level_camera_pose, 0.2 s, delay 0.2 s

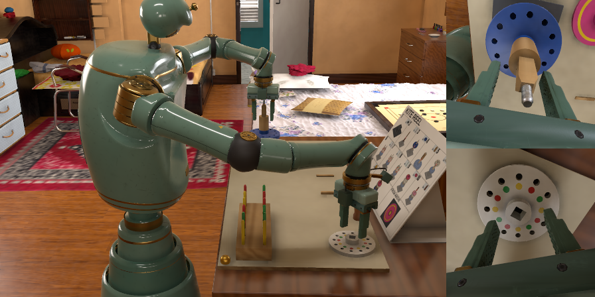R 320 665 1162, 0 100 0, 49 0 -87, 58. L 133 550 1782, 0 100 0, 98 0 -19, 52. Base. Camera 730, -1 35 94, 100 3 0
R580666541500600500549500413058 L533637696500600500598500481052 B500500500

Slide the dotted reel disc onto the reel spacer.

L533638696500600500598500481052
